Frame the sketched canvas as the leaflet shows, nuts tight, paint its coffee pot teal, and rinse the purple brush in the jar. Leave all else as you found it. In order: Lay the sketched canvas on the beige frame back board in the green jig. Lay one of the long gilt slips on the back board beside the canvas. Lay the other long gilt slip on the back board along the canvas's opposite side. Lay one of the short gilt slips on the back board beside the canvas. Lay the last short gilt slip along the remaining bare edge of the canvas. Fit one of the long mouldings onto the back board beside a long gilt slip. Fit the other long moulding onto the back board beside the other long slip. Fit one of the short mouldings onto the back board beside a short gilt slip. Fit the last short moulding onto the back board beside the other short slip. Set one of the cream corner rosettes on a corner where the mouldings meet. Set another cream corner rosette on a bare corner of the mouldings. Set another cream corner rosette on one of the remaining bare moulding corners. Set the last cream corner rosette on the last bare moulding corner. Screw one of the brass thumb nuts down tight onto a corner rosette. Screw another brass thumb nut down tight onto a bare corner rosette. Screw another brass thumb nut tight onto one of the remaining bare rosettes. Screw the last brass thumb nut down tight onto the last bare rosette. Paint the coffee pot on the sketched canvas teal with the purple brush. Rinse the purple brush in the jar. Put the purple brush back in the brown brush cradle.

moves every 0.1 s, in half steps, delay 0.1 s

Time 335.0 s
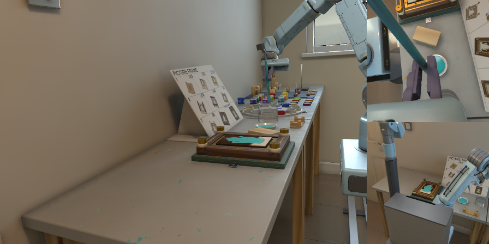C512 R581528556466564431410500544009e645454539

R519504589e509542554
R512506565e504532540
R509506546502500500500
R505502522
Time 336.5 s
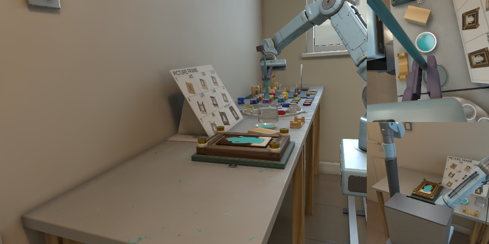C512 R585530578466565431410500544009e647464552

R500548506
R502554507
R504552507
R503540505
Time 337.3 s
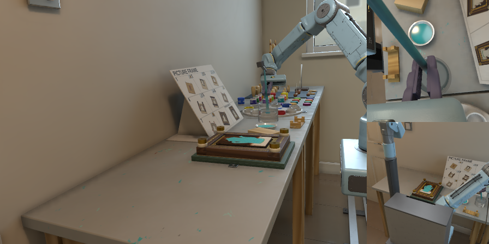C512 R585546580466564431410500544009e645471559

R491504479
R506498477
R524498486
R533500500
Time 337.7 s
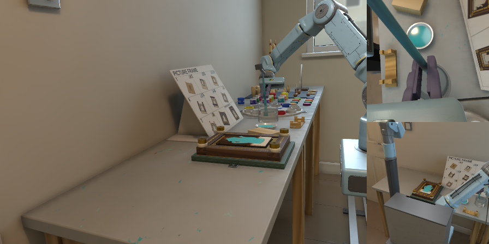C512 R584548576466564431410500544009e644470558

R529500516e521506507
R516500527
R502500532
R483500527
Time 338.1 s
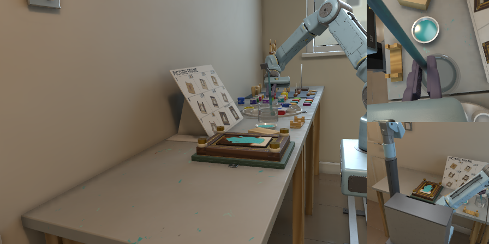C512 R590548579466564431410500544009e648471559

R473500518
R467500500
R471500484
R484500473
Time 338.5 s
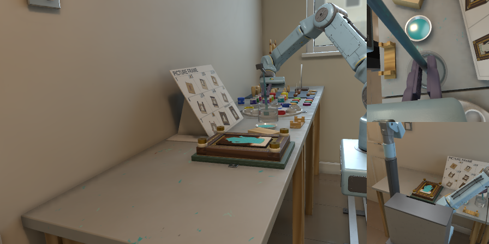C512 R585548582467564431410500544009e644474562

R498500468
R515500473
R527500482
R533500500
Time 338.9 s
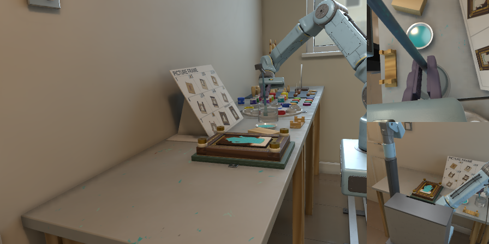C512 R584548576466564431410500544009e644471559

R529500516
R517500529
R502500532
R485500527
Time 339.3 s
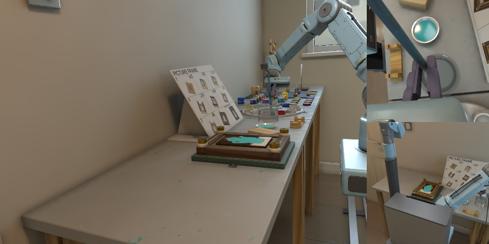C512 R590548579466564431410500544009e647470559

R471500517
R467500500
R471500484
R484500473e498490491
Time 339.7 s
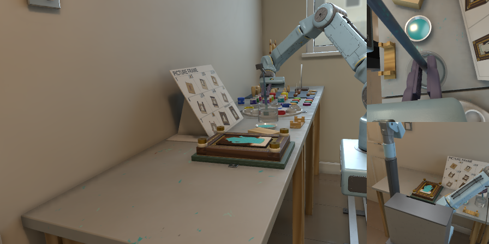C512 R585548582467564431410500544009e644474561

R498500468e507484487
R517500473
R527500482
R531500500
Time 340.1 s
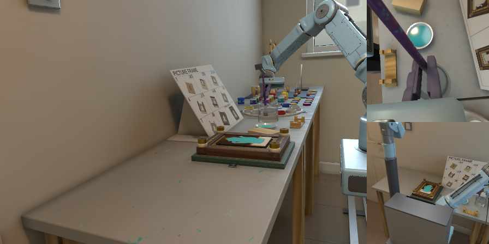C512 R584548576466564431410500544009e644471559

R529500516
R516500527
R502500532
R485500527
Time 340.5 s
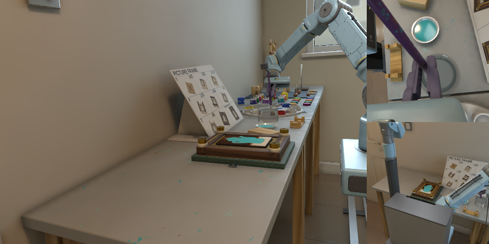C512 R589548579466564431410500544009e647471559

R475500516
R481500493
R496500476
R501498480
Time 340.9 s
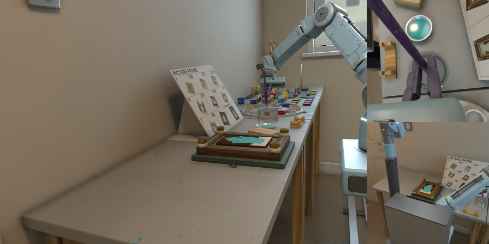C512 R586548582467564431410500544009e645473561

hold
hold
hold
R500490500
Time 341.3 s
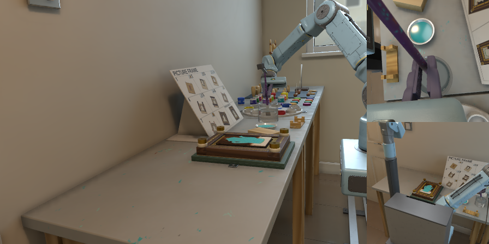C512 R586548579466564431410500544009e645472560

R500476500
R502456500
R502440500
R503434497502500499500
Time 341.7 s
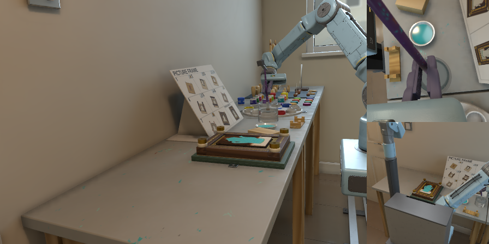C512 R586543579466565431410500544009e645469558

R505442495507500496500
R515464489519500490500e507460456
R523490483531502485500
R532508479540502479500
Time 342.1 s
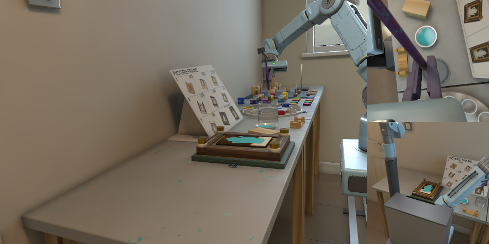C512 R588531578469570436410500544009e647462550

R536518478545502476500
R538522481547502477500
R538522481547502477500
R538520479545502476500
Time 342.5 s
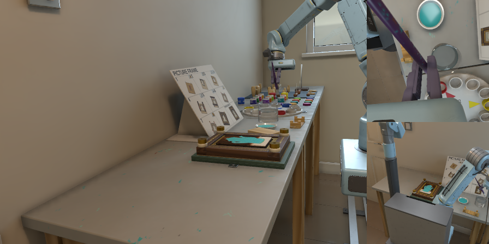C512 R595534574481591463411500546009e645450533

R538518479546502474500
R540516479548502475500
R540516481548504475500
R540516479548504475500
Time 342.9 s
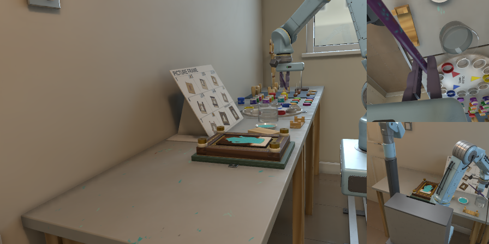C512 R604539569498600497412500547009e644443515

R536516480544502474500
R534520482539502477500
R529528485534502482500
R517542490521502489500
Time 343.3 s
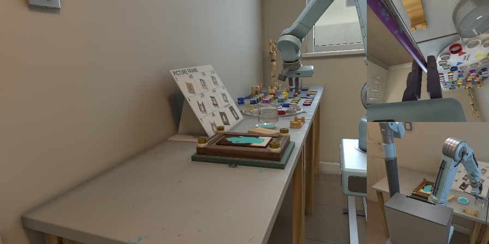C512 R612542565517594530412501548009e643440503

R507554496512502495500
R504560499e471516548
R502560499
R500544500
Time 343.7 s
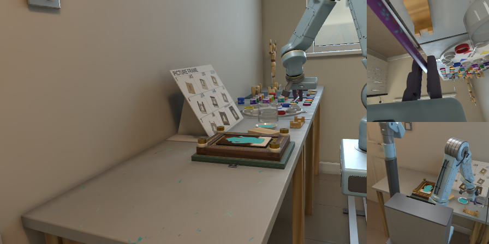C512 R615553563522589540413500549009e638442509

R498528500
R500512500
hold
hold
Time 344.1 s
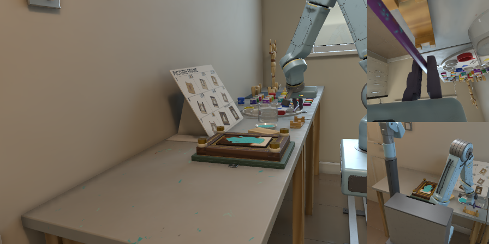C512 R615560563522589539413500549009e634444515

hold
hold
R500510500
R500524500
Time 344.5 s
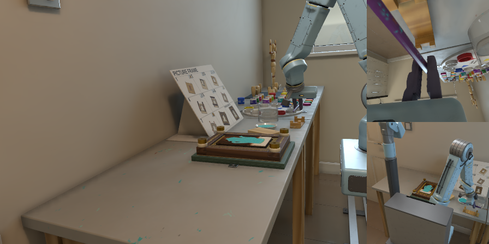C512 R615560563522589539413500549009e634444515

R500540502
R501548502
R501542502500498500500
R500532500
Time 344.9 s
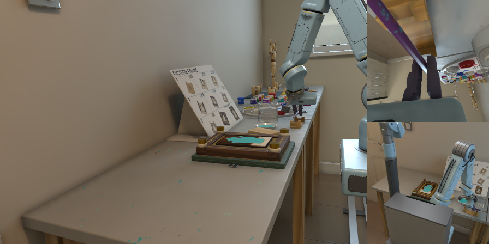C512 R615568564522589539413500549009e628448521

R500518500
R500510500
hold
hold
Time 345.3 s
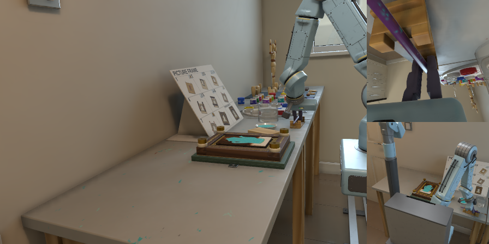C512 R615573564522589540412500548009e625451525

R500502500
hold
hold
R500502500498500500510
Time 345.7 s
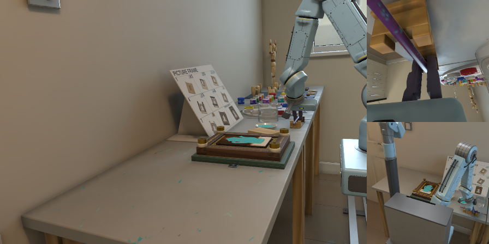C512 R615573564522589540412500548009e625451525

R500502500498500500506
hold
hold
R500498500
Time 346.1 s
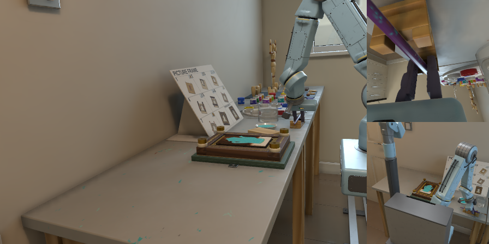C512 R615573564522589539412501548016e625451525

R500494500
R500488500
R500480500
R498470500
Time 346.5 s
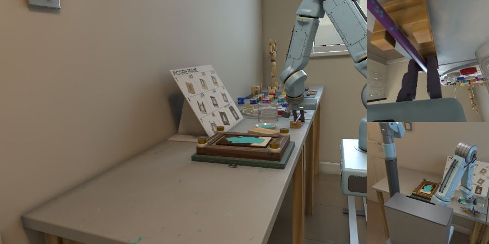C512 R615572564522589539413501548016e626450524

R497456495497500503500
R497448489493500504500
R495444478485500509500e560472457
R493446469479500511500e564476458
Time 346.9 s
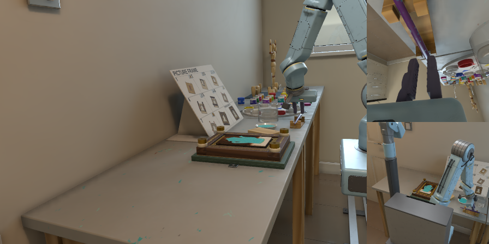C512 R614563562520591537412500548016e633445516

R494446466474500512540
R492446459472500514540
R490448456471500515540
R490448456471500517540
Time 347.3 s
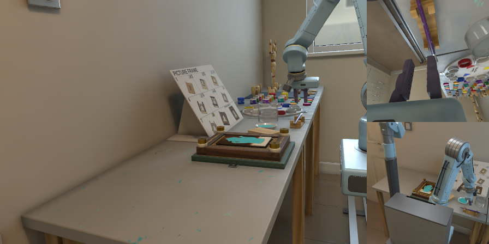C512 R613551555512597520413501549029e645440506

R491444454469500517530
R492446457471500515500
R491462469478498513500
R496480483486498507500
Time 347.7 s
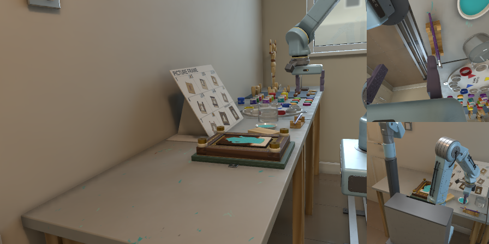C512 R611539545499600499413500549072e649438493

R500490494493500502500
hold
R500500500
hold
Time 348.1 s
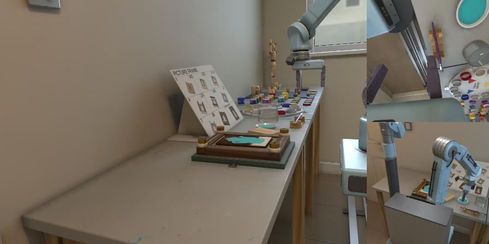C512 R610536543496600493412500548072e650438491

hold
hold
hold
hold
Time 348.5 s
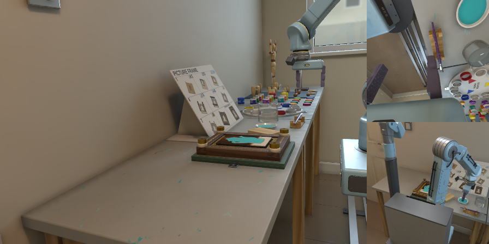C512 R610536543496600493412500548072e650438491

hold
hold
hold
hold
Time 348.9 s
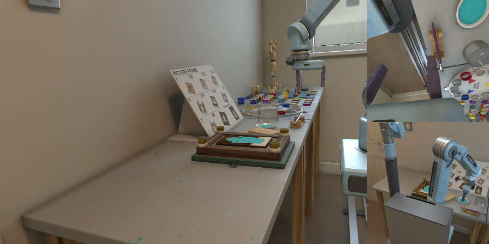C512 R610536543496600493412500548072e650438492

hold
hold
hold
hold
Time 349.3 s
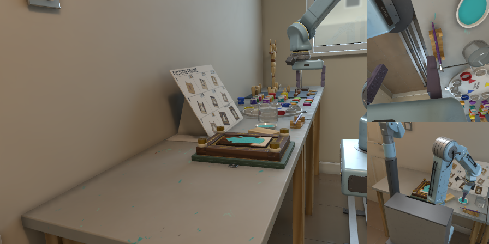C512 R610536543496600493412500548072e650438492

hold
hold
hold
hold
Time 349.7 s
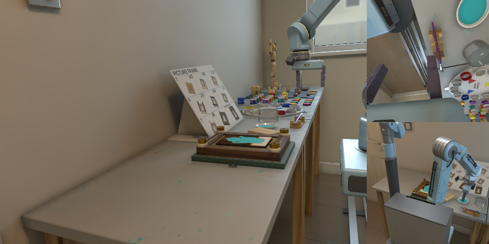C512 R610536543496600493412500548072e650438492

done
